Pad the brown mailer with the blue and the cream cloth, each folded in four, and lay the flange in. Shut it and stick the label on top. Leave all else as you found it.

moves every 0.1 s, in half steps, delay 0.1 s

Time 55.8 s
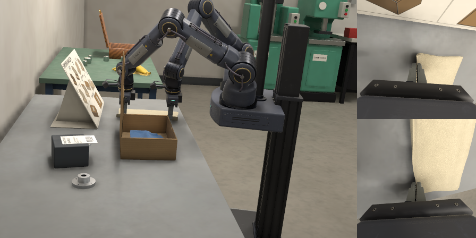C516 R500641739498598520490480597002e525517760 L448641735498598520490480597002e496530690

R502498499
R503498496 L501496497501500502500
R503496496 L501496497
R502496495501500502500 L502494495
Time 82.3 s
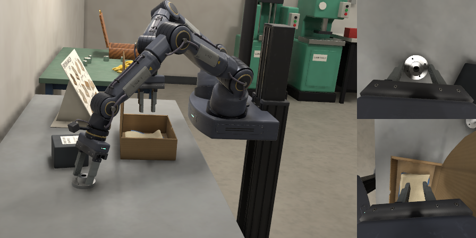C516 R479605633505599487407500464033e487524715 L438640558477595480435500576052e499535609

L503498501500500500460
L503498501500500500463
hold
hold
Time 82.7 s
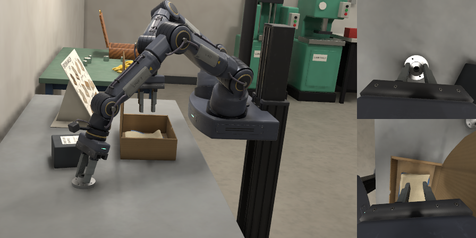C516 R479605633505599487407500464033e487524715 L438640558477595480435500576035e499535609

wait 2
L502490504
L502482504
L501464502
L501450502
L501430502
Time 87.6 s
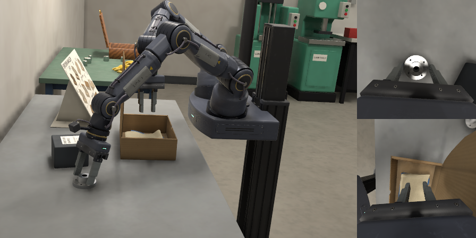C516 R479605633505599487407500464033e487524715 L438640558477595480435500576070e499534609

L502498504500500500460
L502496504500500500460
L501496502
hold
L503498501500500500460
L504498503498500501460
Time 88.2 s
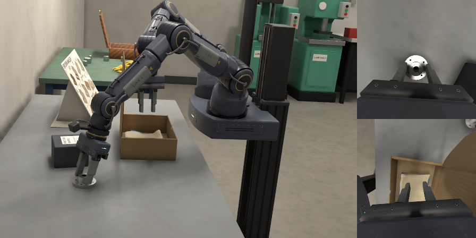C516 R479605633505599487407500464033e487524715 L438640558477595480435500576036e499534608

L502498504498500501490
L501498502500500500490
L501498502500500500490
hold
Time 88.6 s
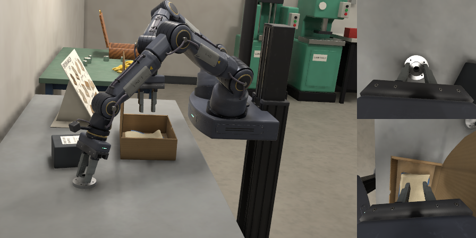C516 R479605633505599487407500464033e487524715 L438640558477595480435500576035e499534609

hold
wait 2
L501490502
L501482502
L501464502
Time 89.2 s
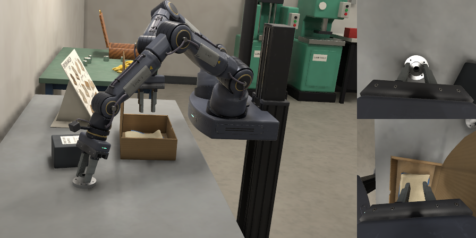C516 R479605633505599487407500464033e487524715 L438639558477595480435500576035e499533609

L503450501
L501428502
L502416504
L504416503
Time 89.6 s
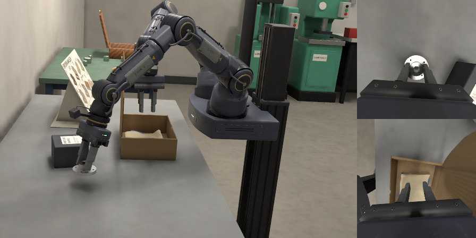C516 R479605633505599487407500464033e487524715 L438626558477595480435500576035e503525611

L503424501
L501444502
L501462502
L501480502
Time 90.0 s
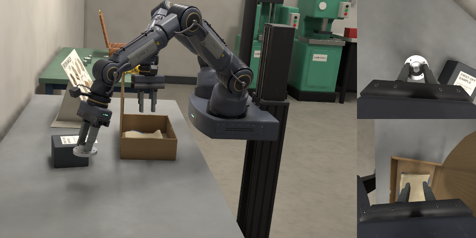C516 R479605633505599487407500464033e487524715 L438614558477595480435500576035e506520613

L501490502
hold
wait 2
B494504500
B483512500
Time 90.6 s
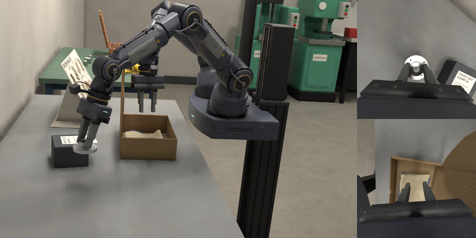C516 R479605633505599487407500464033e488524715 L438613558477595480435500576035e507520613

L507496501501500502500 B471521500
B462527500
B455532500
B452534499
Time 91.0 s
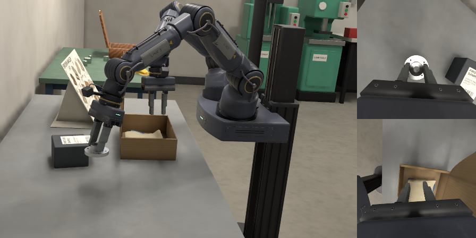C516 R494605625505599487407500464033e505524706 L453613550476595480435500576035e524519604

B451535499
B455532500
B461527500
B469521500
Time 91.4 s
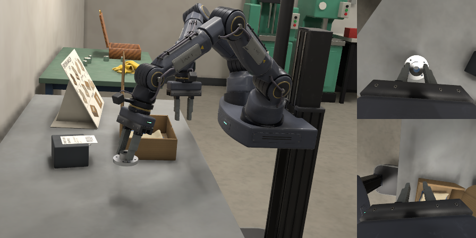C516 R516605613504599487407499464033e526524695 L475613538476595480435500576035e545520593

B479515500
hold
hold
hold
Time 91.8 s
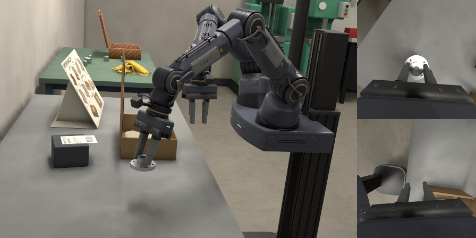C516 R524605609504599487407499464033e532524692 L483613534476595480435500576035e550520590

hold
hold
hold
hold
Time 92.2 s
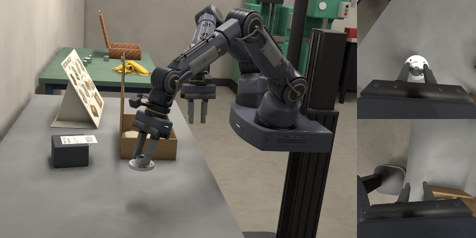C516 R523605610505599487407500464033e532524692 L482613535476595480435500576035e551519590

hold
R497494515500500500503 L502496517500502500500
R493490530500502500500 L501496533500504500500
R484484553500504500500 L501496558500508500500
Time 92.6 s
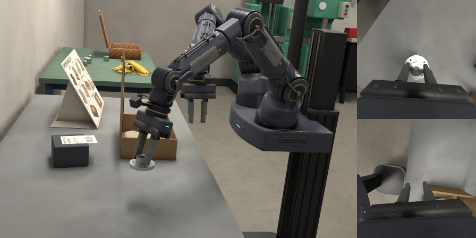C516 R522604612504599487407500464033e531523694 L482613538476595481436500577035e551518591

R476480573500504500500 L500496579500510500500
R469474592500506500500 L498496602500514500500
R465470608500506500500 L497496618500516500500
R465470612500506500500 L498496623500516500500
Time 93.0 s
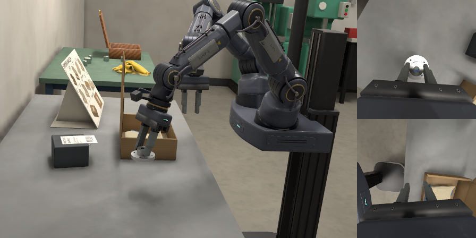C516 R516599631504599487405499468036e529514711 L481613558474595483444500583035e552511599

R463468613500506500500 L497496625500518500500
R463468613500508500500 L497498625500518500500
R463470613500508500500 L498498623500516500500
R460470615502506499500 L498498627500516500500
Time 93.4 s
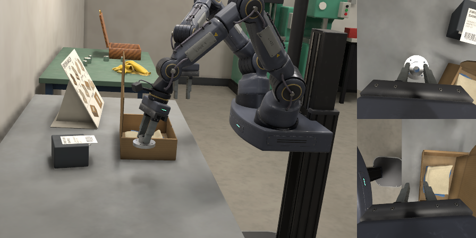C516 R507593655503599486404499473036e532507732 L480613585472595486455500589035e553505611

R462468614502506499500 L498496627500518500500
R462468614500508500500 L497496625500518500500
R463468616500508500500e530488577 L498498627500518500500
R463470613502506499500 L498498623500516500500
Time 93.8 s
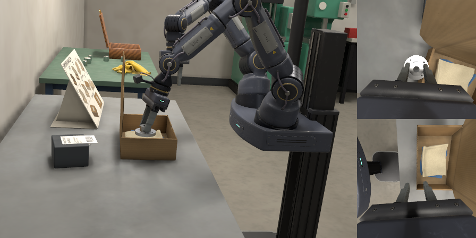C516 R498586679503599486402500478036e538503749 L479613611471595489467500594035e552502623

R462470614502506499500 L498498627502518499500
R463470611500508500500 L498498623502518499500
R463470609500508500500 L498498620500516500500
R468474595 L497496605500514500500
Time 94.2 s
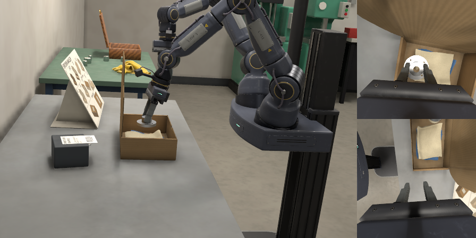C516 R490580703502599486401500484036e546501761 L478613638470595493479500598035e551502636

R473478579503504501500 L499498586500512500500
R481484555503504501500 L501500558501508502500
R489488535 L501498538501506502500
R497494515500502500500 L502496517
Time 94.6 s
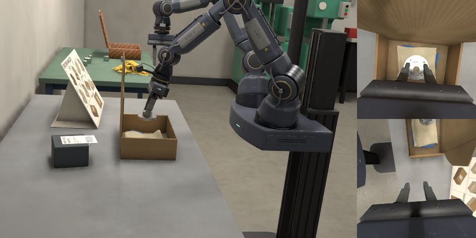C516 R485577717502599486401500486036e549501764 L477613652469595495486500599035e551502643

hold
L502498499
R502498499
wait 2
R503498496 L503498496
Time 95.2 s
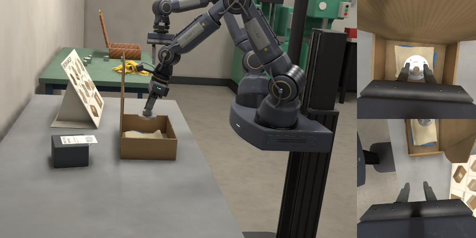C516 R484576717502599486401500486036e549501765 L477613653469595495486500599035e551502643

L502498495
R503498496
hold
hold
hold
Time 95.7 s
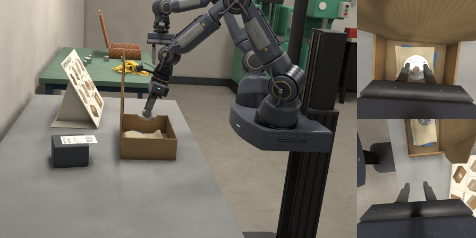C516 R484576717502599486401500486036e549501764 L477613653469595495486500599035e551502643

L502512499
L499530498
L497552499
L497564499
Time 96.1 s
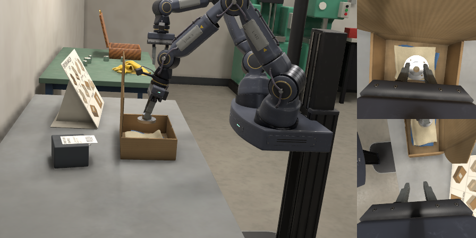C516 R484576717502599486401500486036e549501764 L476619653469595495486500599035e547506644

L499564498
L501558497
L502546499
L503536501
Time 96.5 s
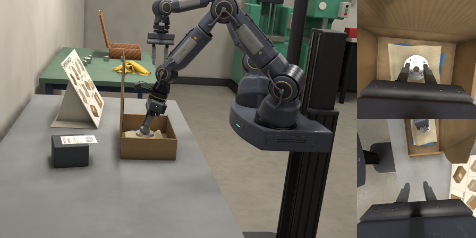C516 R484576717502599486401500486036e549501764 L476632652469595495486500599035e540513648

L502524499
L502518499
L504510498
L503506501
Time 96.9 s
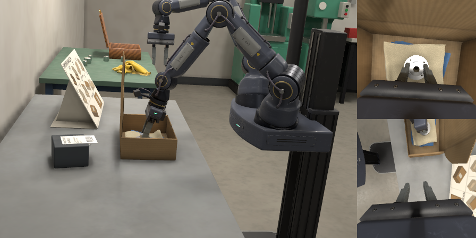C516 R484576717502599486401500486036e549501764 L476637652469595495486500599035e537516649

hold
L502498499
hold
hold
L502498499500500500520
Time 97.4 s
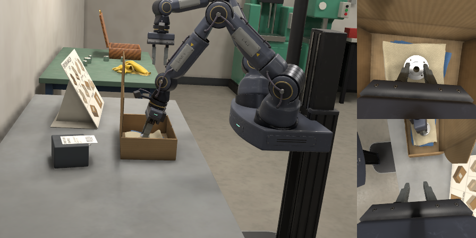C516 R484576717502599486401500486036e549501764 L476637652469595495486500599035e537516649

hold
hold
hold
hold
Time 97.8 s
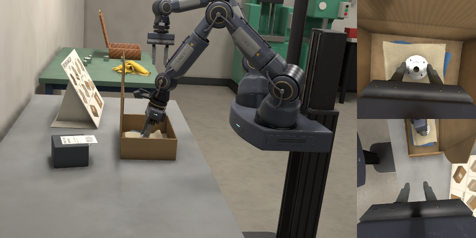C516 R484576717502599486401500486036e549501764 L476637652469595495486500599055e537516649

R493498495 L502492499
R480496488503500501500 L502482499
R460496475504500500500 L502464499
R444494466505500502500 L504450498500502500500
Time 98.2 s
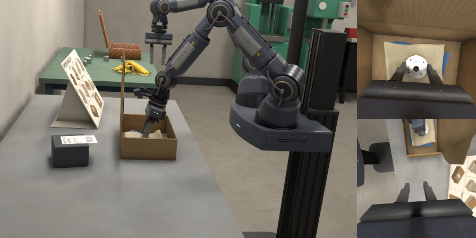C516 R480576714502599488401500486036e544503762 L476633653469595495486500599055e539514648

R424492456507500501500 L503436489499508498500
R407488449510500502500 L507424478498516496500
R403490446510500502500 L510420459497528495500
R412490451508500503500 L514420444495540494500
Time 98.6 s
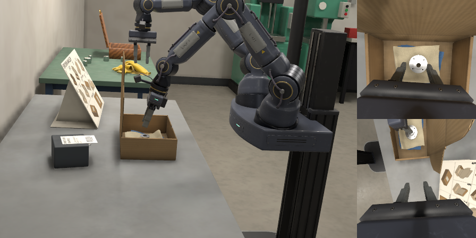C516 R461574704502600494401501486036e527513749 L477618648471596498498502600055e547505637

R428492460508500503500 L517422428494550492500
R446492469506500504500 L521424418493560490500
R469494482 L522424412492564488500
R487496493501500502500 L522424410492566488500
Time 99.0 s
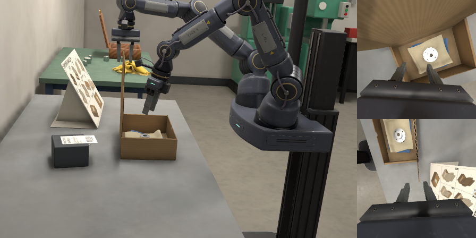C516 R449573697501600498401500486036e518522734 L481602631478597504540506592055e558500616

R497498499 L520426411492566488500
L516426413492566488500
L500430421490564489500
L481438436490560489500
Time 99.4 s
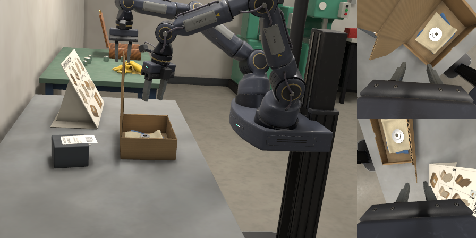C516 R448573697500600498401500486036e518523733 L483586612488599506578506562055e564500605

L454446449492558488500
L432454463493552490500
L422464475494544492500
L425472485495538494500
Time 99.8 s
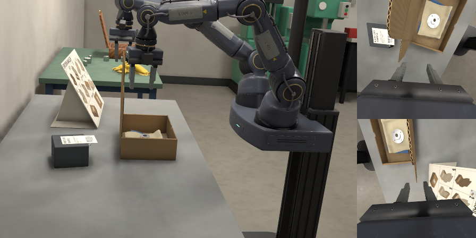C516 R448573697500600498401500486036e518523733 L470576603498600504596501528055e550509605

L442480492496528497500
L462488497497518499500
L482492500497510499500
hold
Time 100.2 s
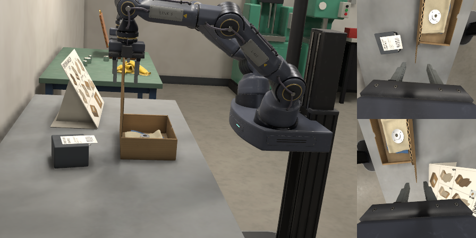C516 R448573697500600498401500486036e518523733 L461573601500600502599499513055e539519608

L501500502
hold
hold
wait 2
R504500503 L502498504
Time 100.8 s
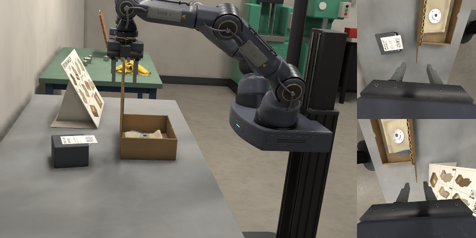C516 R448573697500600498401500486036e518523733 L461573601500600502599499513055e539519608

hold
hold
hold
R501510502 L503510501500498500481
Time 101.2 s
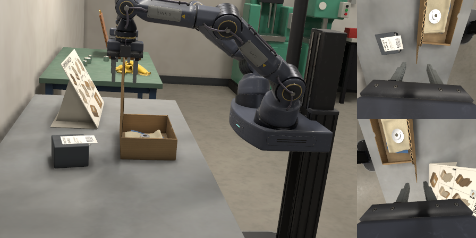C516 R448573697500600498401500486036e518523734 L461573602500600502599500513055e539519608

R500524500 L503524501
R500540500 L503540501
R499550498 L502550499
R500552500502498499500 L504552498
